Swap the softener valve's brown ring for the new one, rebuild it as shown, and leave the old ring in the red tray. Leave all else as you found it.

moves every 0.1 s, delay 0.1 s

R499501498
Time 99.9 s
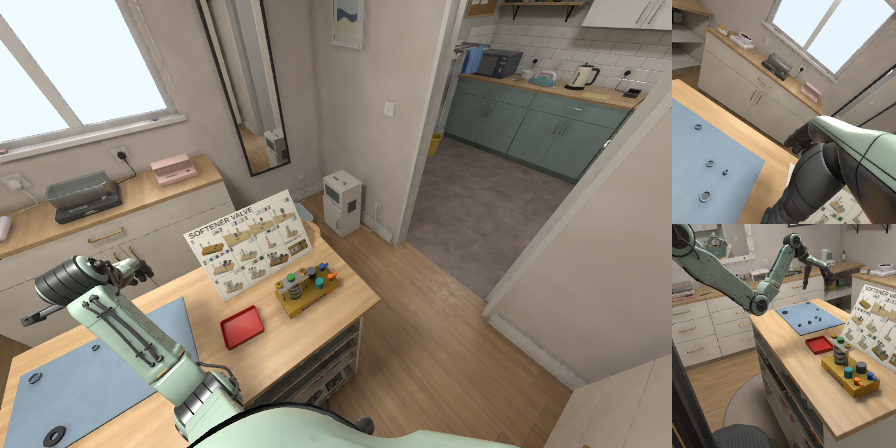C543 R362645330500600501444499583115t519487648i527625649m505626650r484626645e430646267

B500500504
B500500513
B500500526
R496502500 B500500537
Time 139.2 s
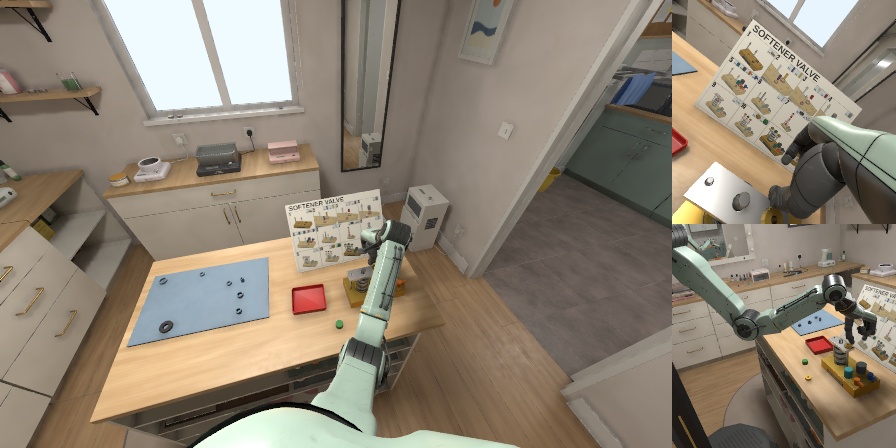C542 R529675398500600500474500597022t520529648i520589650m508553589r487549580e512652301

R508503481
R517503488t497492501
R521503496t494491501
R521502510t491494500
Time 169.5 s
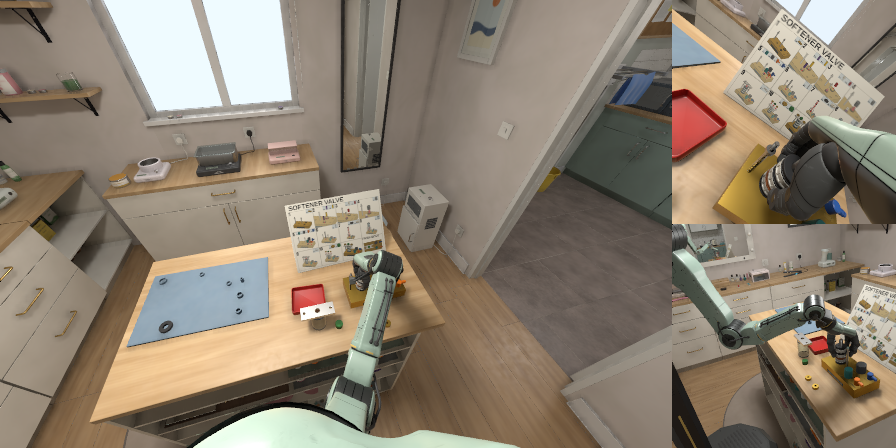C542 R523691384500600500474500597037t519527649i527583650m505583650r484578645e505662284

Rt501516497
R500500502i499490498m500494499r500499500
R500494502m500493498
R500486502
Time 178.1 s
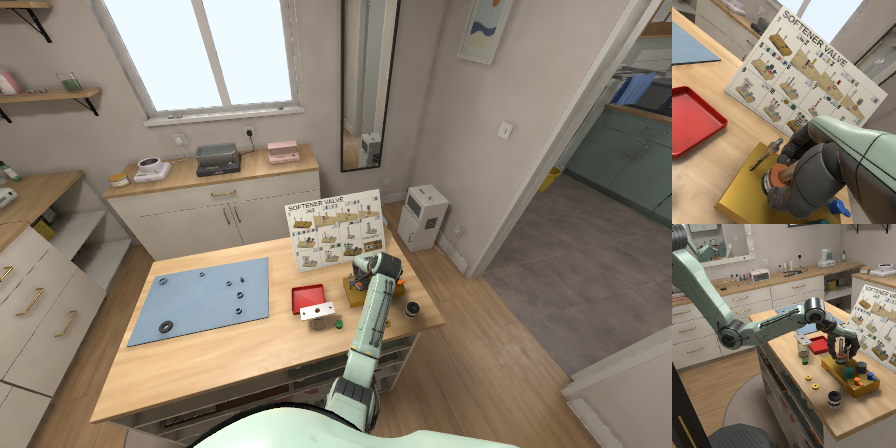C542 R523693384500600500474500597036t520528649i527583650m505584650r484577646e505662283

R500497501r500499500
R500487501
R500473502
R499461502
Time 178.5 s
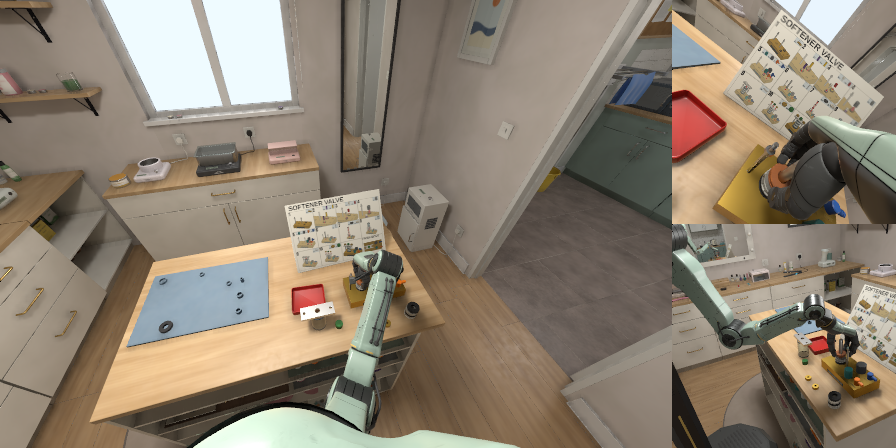C542 R523689384500600500474500597036t520528648i528583650m505583650r484576646e505662284

R499454502500502500500
R499451502500504500500
R494452501499508500500
R486455500499512500500
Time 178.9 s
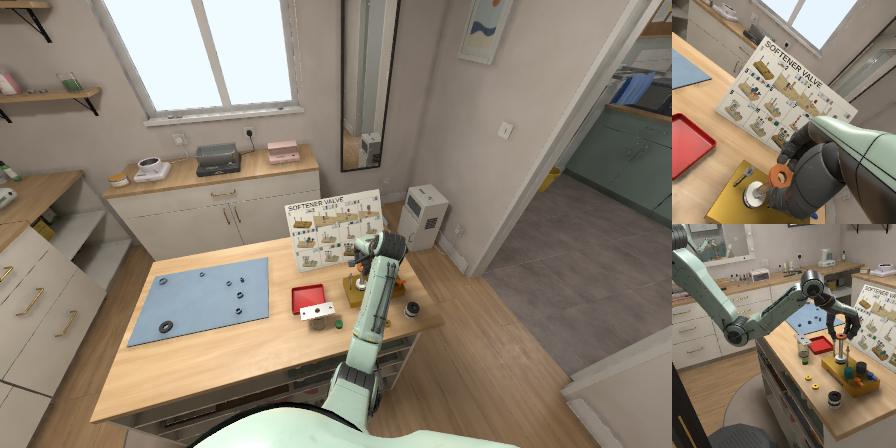C542 R523668384500600501479499598036t520528648i528583650m505583650r484576646e507659290

R475466498499514500500
R462483496499514500500
R454502495499514500500
R454517495500514500500
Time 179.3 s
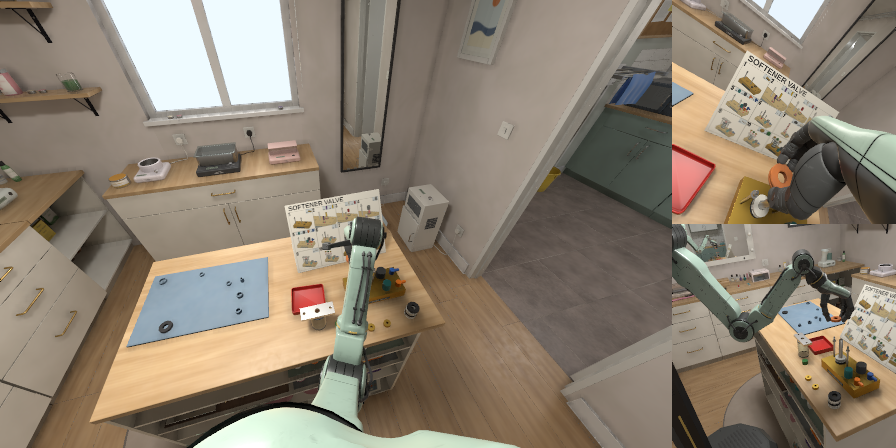C542 R510655382500600500499500600036t520528648i528583650m505583650r484576646e501658294

R457527495500514500500
R459532495500514501500
R461535496500514501500
R463537496499514500500
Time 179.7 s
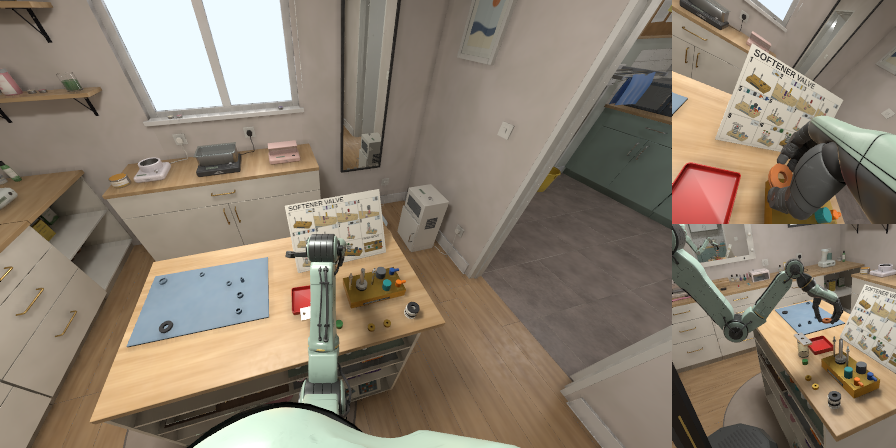C542 R491667379500600500521500598036t520528648i528583650m505583650r484576646e490663285

R465539496499514500500
R467540497500514500500
R469542497500514500500t500513497
R472542497500514500500
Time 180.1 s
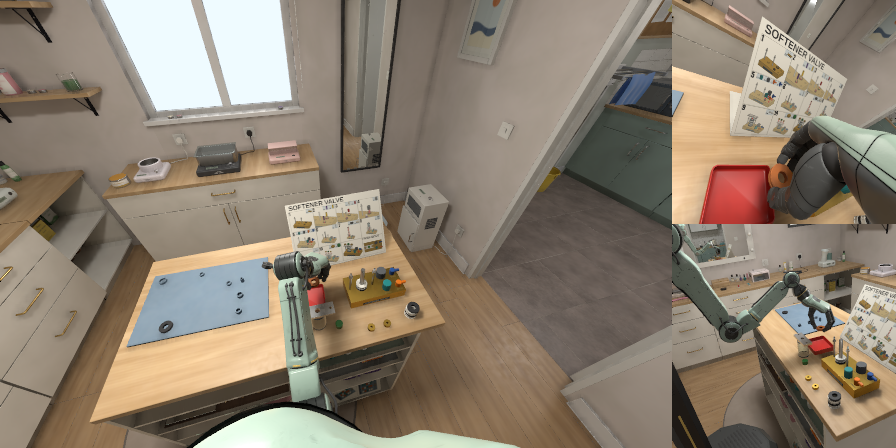C542 R476683376500600500542500591036t520528648i528583650m505583650r484576646e484665277

R477538498500512500500
R486530500501509500500
R493519501501505500500
R497509501500502501500
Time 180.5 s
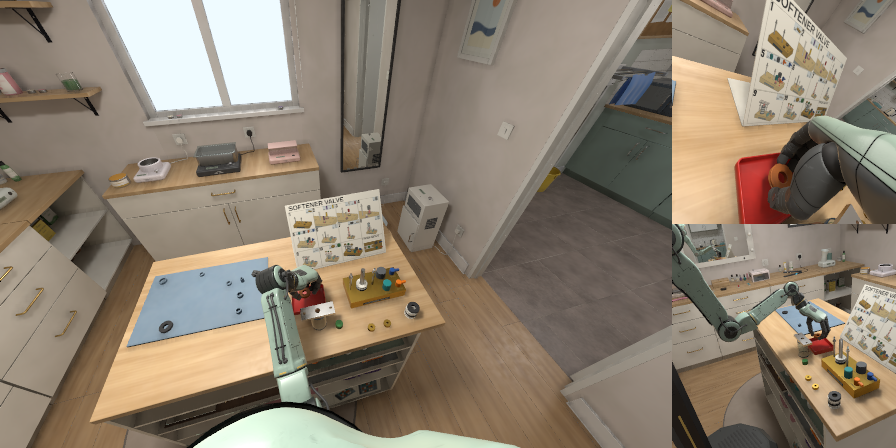C542 R468698375500600500557500582036t519528648i528582650m505583650r484576646e481666274

hold
hold
hold
hold
hold
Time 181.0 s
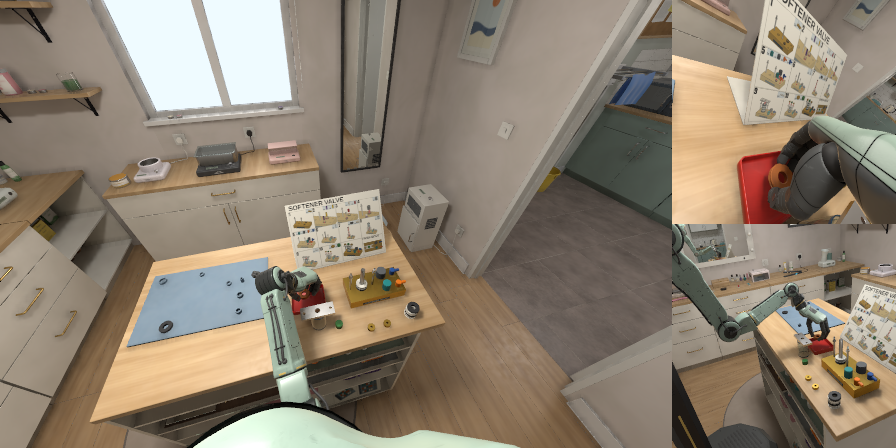C542 R468698375499600500557500582036t519528648i528582650m505583650r484576646e481666274

hold
R501513499
R503524497500501499500
R503527498
R501523499500501500500
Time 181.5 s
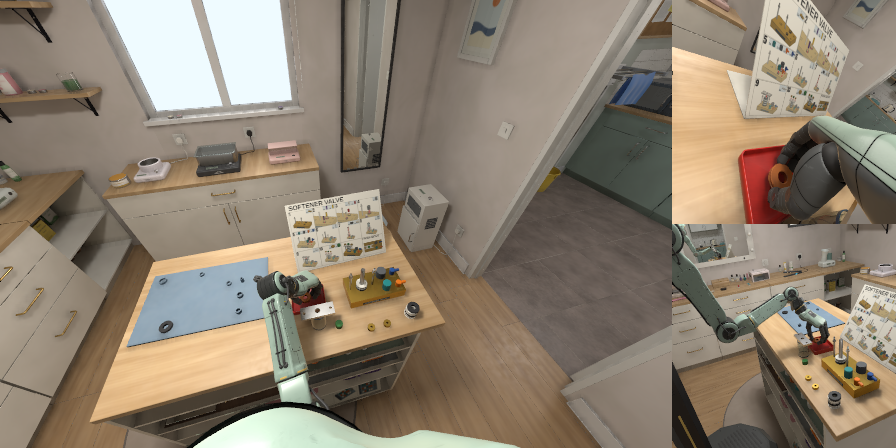C542 R469704374500600500558500581036t519528648i528582650m505583650r484576646e481667272

R500514500
hold
hold
R500503501t500510499i499493499m500495499
R500504502t500503500i500498500m500498500
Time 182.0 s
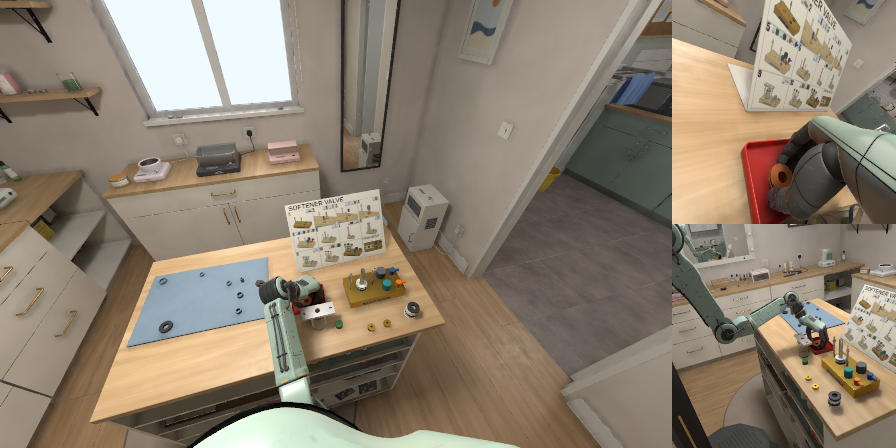C542 R469708373500600500559500581036t519528648i527582650m505583650r484576646e482667270

R499503502t500500499i500501500m500501500
R499502502t500500499r500501500
R499501502i500501500m500501500r500502500
R499499502t500499500i500501500m500501500r500502500
